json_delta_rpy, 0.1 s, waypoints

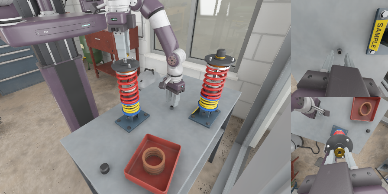R 444 38 324, -1 -1 -100, 51 -86 0, 33. L 542 222 45, 0 -1 -100, 98 -20 0, 36. Base. Camera 838 -279 479, -57 59 -57, 74 67 -4

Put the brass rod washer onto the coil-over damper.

{"right": {"position": {"x": -1.7, "y": -1.2, "z": -4.0}, "rotation": {"roll": -1.3, "pitch": 2.2, "yaw": -0.1}, "grip": 0.00}, "left": {"position": {"x": -0.1, "y": 0.0, "z": -20.0}}}
